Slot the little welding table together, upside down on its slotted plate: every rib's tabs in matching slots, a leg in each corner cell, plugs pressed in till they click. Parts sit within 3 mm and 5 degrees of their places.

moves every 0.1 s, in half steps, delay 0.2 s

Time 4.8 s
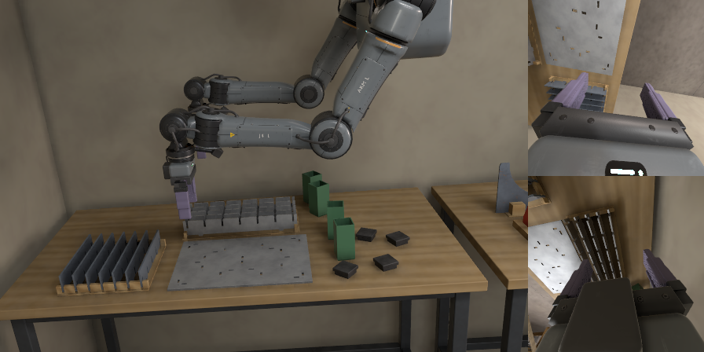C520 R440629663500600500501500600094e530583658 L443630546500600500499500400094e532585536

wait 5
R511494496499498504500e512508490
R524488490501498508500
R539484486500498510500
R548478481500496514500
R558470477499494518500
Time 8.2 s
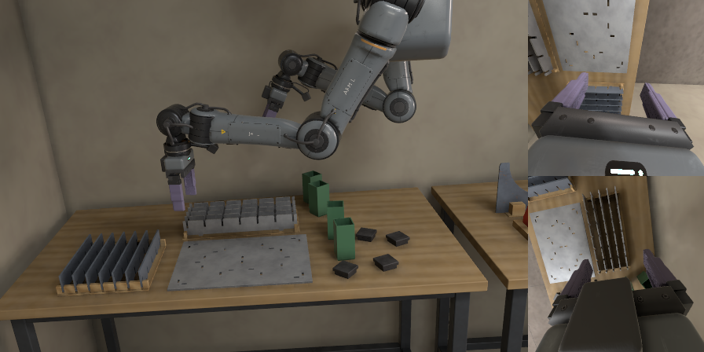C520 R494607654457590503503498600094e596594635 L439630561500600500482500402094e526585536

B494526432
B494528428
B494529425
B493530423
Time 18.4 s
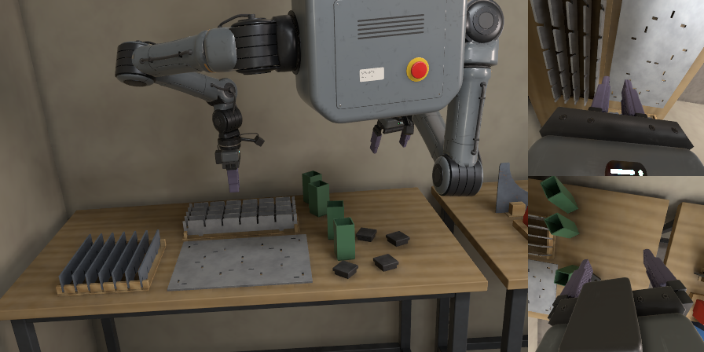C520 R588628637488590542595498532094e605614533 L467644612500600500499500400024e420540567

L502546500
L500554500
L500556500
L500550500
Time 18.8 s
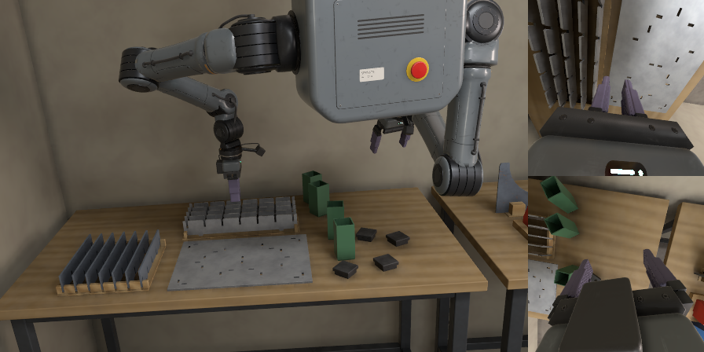C520 R588628637488590542595498532094e605614533 L467653611500600500499500400024e421544569

L500540500
L500526500
L500516500
L500508500
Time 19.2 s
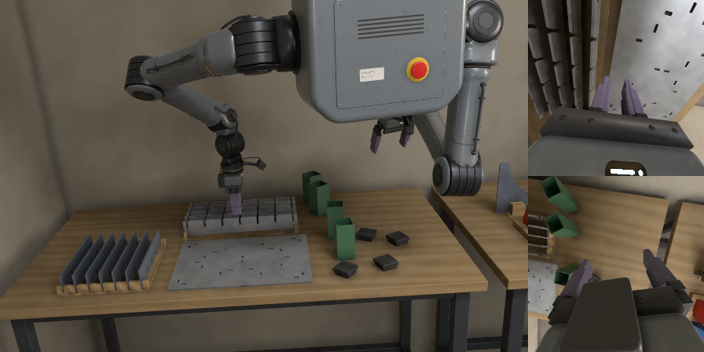C520 R588628637488590542595498532094e605614533 L467664611500600500499500400024e423550571

L500504500
hold
hold
hold
L500502512
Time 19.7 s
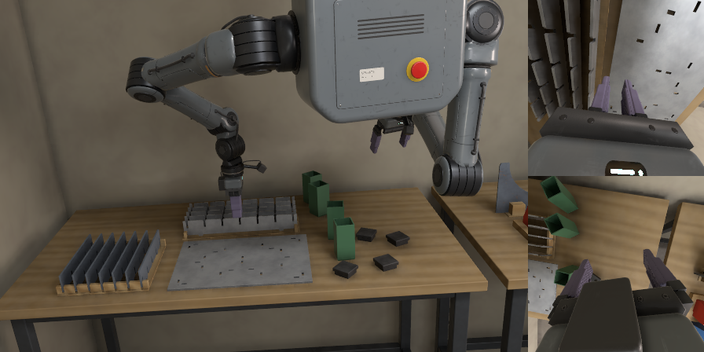C520 R588628637488590542595498532094e605614533 L467665611500600500499500400024e424551571

L500502526
L502504541500502500500
L502508549
L503524545
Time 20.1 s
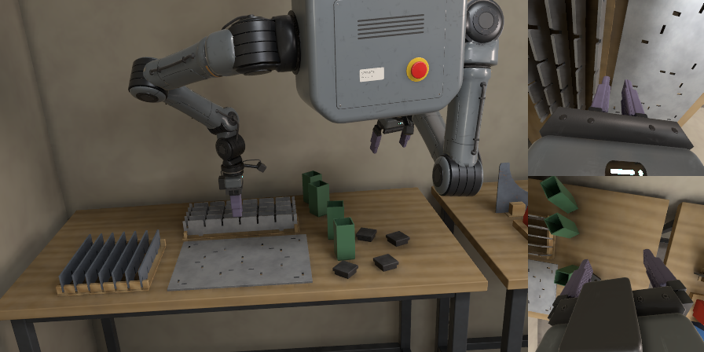C520 R588628637488590542595498532094e605614533 L467666615500600500499500400024e425551572

L500540536
L501546520
L501542506
L500530502
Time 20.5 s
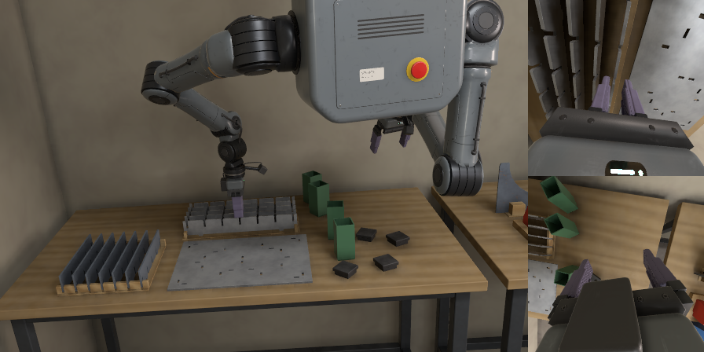C520 R588628637488590542595498532094e606614533 L467672624500600500499500400024e431555579

L498520500
L500510500
hold
L500502500
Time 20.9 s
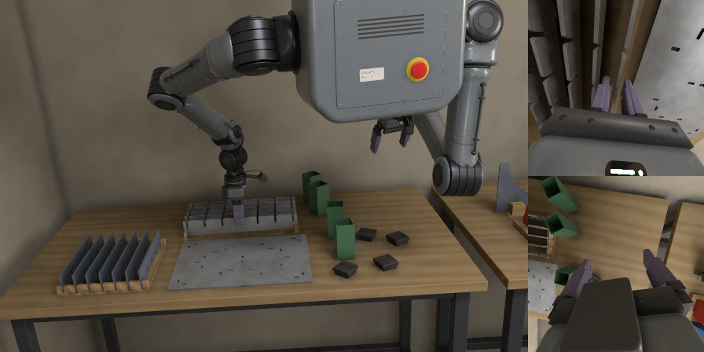C520 R588628637488590542595498532094e605614533 L467678625500600500499500400024e434559580

hold
hold
hold
L500500498500500500476
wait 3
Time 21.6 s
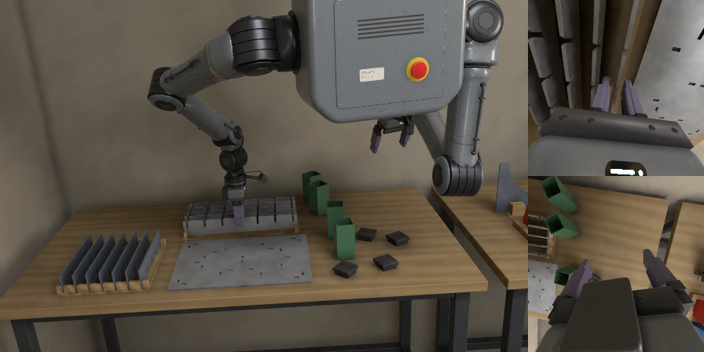C520 R588628637488590542595498532094e605614533 L467678625500600500499500400024e434559580

hold
hold
hold
hold
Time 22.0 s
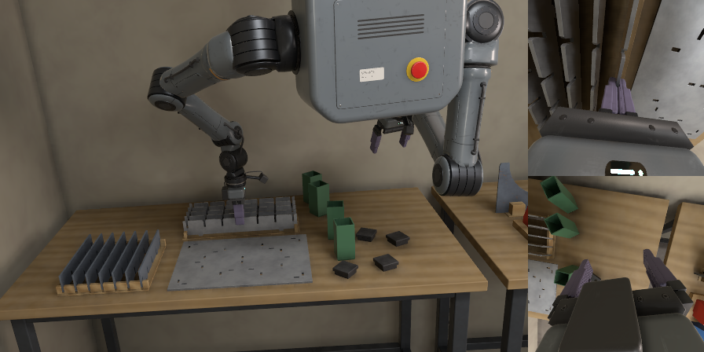C520 R588628637488590542595498532094e605614533 L467679625500600500499500400005e434559580

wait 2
L500486500
L500470500
L498450498
L498436489
L500448462e467464477
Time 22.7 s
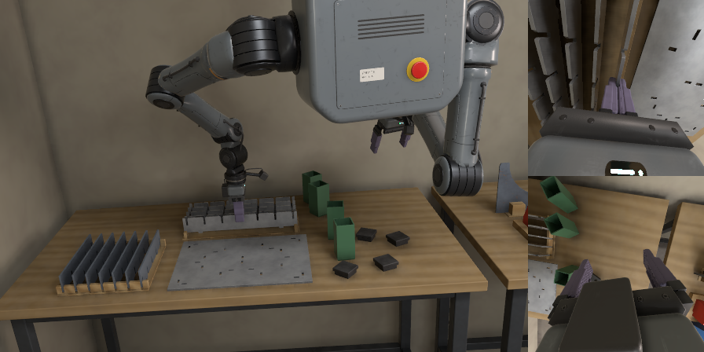C520 R589628637488590542595498532094e605614533 L467675625500600500499500400005e433558580

L504470434
L506492410
L506502400
L504508397
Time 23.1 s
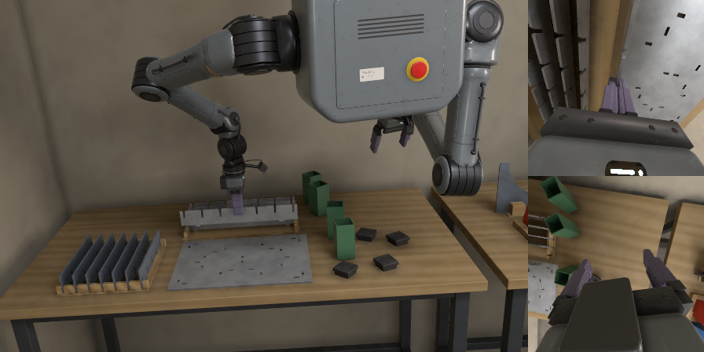C520 R588628638488590542595498532094e605614533 L468666616500600500499500400005e426551574

L504508399
L504508408
L504510422
L502518446
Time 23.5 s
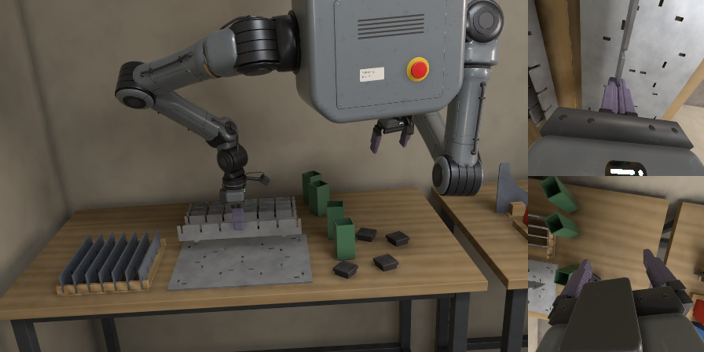C520 R588628637488590542595498532094e605614533 L469668591500600500499500400005e419552562

L501526466
L501522484
L501514496
L500506502
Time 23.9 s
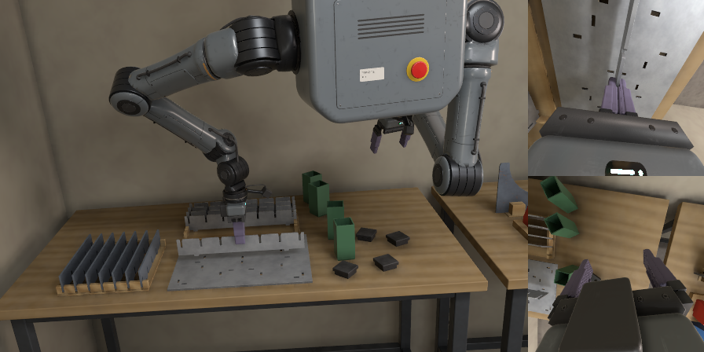C520 R589628637488590542595498532094e605614533 L470674580500600500499500400005e417555556

L500500502
L498498500
hold
hold
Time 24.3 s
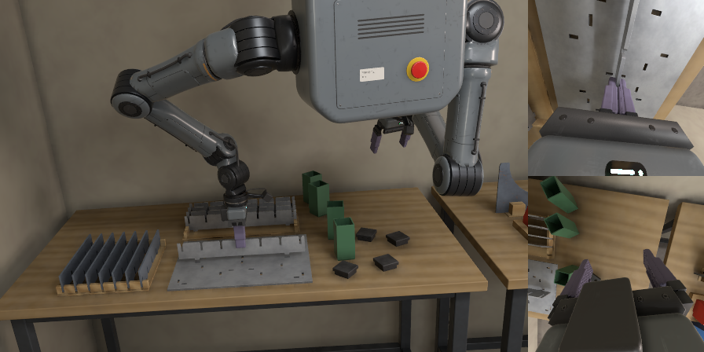C520 R588628637488590542595498532094e605614533 L470676580500600500499500400005e418556556

hold
L500500502
L500506502e506500511
L500506502
L500504502
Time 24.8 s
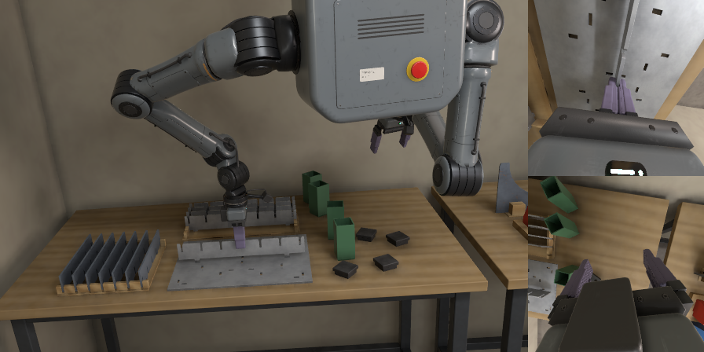C520 R588628637488590542595498532094e605614533 L470676580500600500499500400005e418556556

L498504500
L498504500
L500504502
L500504500
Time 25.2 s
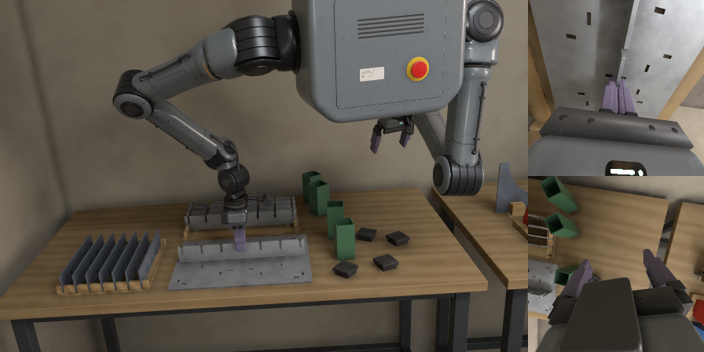C520 R588628637488590542595498532094e606614533 L470679580500600500499500400005e419557558

L500502500
hold
hold
L500496500
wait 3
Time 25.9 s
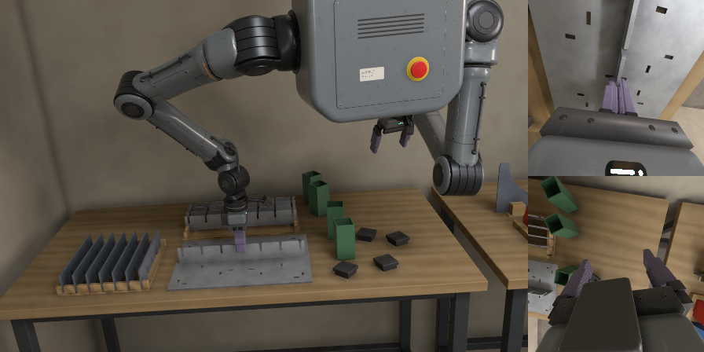C520 R588628637488590542595498532094e606614533 L470679580500600500499500400005e419558558

L500500500500500500519
hold
L500500500
hold
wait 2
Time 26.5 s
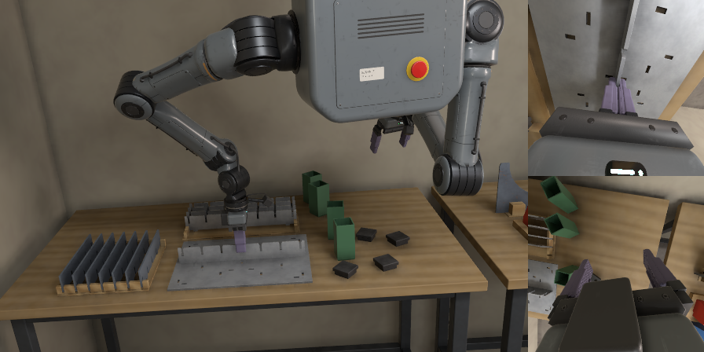C520 R588628637488590542595498532094e606614533 L470679580500600500498500400009e419558558

L500496500
L500486500
L500474500
L498458502
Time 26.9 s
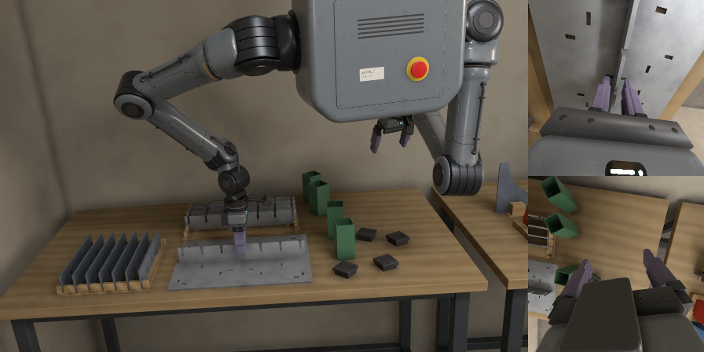C520 R588628637488590542595498532094e606614533 L470679580500600500498500400024e419557558

L498450512
L497450534
L497458560
L497474583
